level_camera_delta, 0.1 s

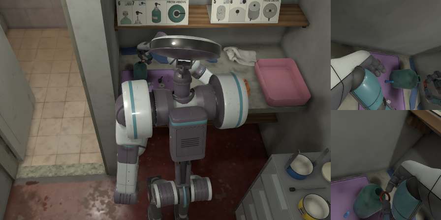R -79 1329 1398, -1 100 2, -67 -2 74, 11, tips 24 35 133, 26 79 135, 9 55 82. L -93 1375 1220, 45 18 87, 76 -58 -28, 108, tips 21 6 153, 30 -122 155, 6 -122 154. Base. Camera 1480, 3 80 60, 100 -4 0

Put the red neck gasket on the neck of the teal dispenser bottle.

R488498507500497501489t500503499i500497499m500500501 L500500500500500500499t500500500i500500500m500500500 B500500500
